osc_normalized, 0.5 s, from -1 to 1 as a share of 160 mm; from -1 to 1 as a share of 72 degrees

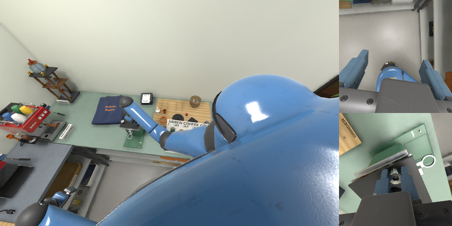R 564 -108 1025, 0 0 -100, -49 87 0, 21. L 376 387 1032, 29 18 -94, 50 -86 -1, 94. Base. Head -38 55. Camera 87 -44 1741, 45 -35 -82, -62 -79 0

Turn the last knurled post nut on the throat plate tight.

[0.002, 0.002, 0.000, 0.000, 0.000, 0.000, 0.27, 0.000, 0.000, 0.000, 0.000, 0.000, 0.000, -1.00, 0.000, 0.000, 0.000, 0.000, 0.000]
